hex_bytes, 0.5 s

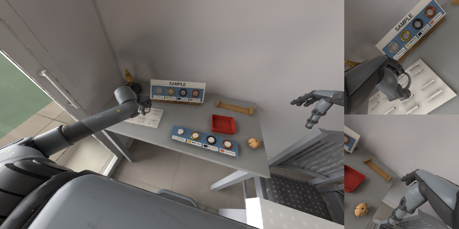R 509 343 285, -1 100 -1, 29 1 96, 96, tips 17 -13 122, 29 106 123, 6 107 124, -18 107 121. L -159 529 469, 0 100 0, -26 0 -97, 49, tips 17 -14 124, 26 -79 125, 6 -79 125, -13 -41 59. Base. Camera 595, 0 78 63, 100 0 0

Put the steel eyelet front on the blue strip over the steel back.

800800800800800800000800800800800800800800800800800800800DB39BB80C7FE7FFB27A59800800800800800800800800800800800800800800800
